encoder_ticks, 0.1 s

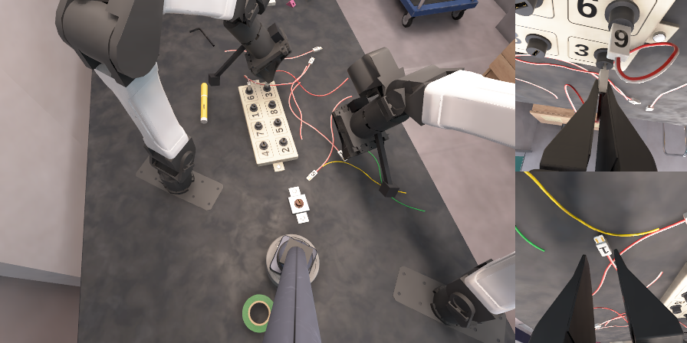R joints 52 9 113 38 92 4, 270 -30 40, 23 25 -94, -74 67 0, 24. L joints 5 -1 124 31 66 -41, 383 227 52, 36 -44 -82, 78 62 1, 6. Camera -105 25 593, 40 19 -90, 43 -90 0
2643,2151,3338,2478,3089,2097,24,2108,2039,3461,2399,2800,1584,6

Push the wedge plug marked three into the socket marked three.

2643,2151,3338,2478,3089,2097,24,2108,2038,3463,2397,2799,1584,0
